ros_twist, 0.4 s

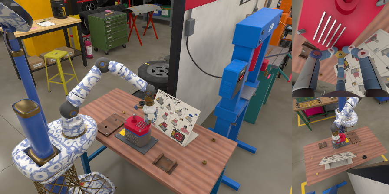R 435 -326 176, 0 0 -100, 100 6 0, 18, tips 0 -17 147, 15 5 146, -15 11 147. Base. Camera -464 -991 1124, 66 51 -55, 61 -79 0

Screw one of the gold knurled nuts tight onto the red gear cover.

twist: {linear: {x: -0.001, y: -0.001, z: 0.000}, angular: {x: 0.00, y: 0.01, z: -0.35}}
gripper: {position: 0.004}
thumb: {thumb_x: 0.000, thumb_y: 0.000, thumb_z: 0.000}
index: {index_x: 0.000, index_y: 0.002, index_z: 0.005}
middle: {middle_x: 0.003, middle_y: -0.001, middle_z: 0.001}
cmd_vel: {linear: {x: 0.000, y: 0.000}, angular: {z: 0.000}}
